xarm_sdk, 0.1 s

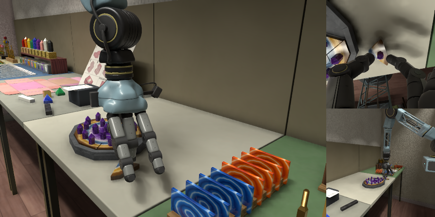R 578 -187 898, -1 -4 -100, -26 -97 4, 26, tips 0 -26 176, 30 125 157, 0 23 178, -30 125 157. Base. Camera 279 -646 1171, 65 70 -29, 74 -68 1
arm.set_servo_cartesian([577.8, -187.0, 898.3, 177.5, 0.1, -15.0])
arm.set_gripper_position(144)
arm.move_thumb(0.0, -26.0, 175.6)
arm.move_index(30.3, 124.7, 156.9)
arm.move_middle(0.0, 23.0, 177.9)
arm.move_ring(-30.3, 124.6, 157.0)
base.move(0.0, 0.0, 0.0)

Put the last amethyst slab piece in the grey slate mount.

arm.set_servo_cartesian([576.9, -186.7, 890.2, 177.5, 0.1, -15.5])
arm.set_gripper_position(102)
arm.move_thumb(0.0, -22.8, 175.6)
arm.move_index(30.3, 124.8, 156.8)
arm.move_middle(0.0, 19.1, 177.9)
arm.move_ring(-30.3, 124.6, 157.7)
base.move(0.1, 0.0, 0.0)
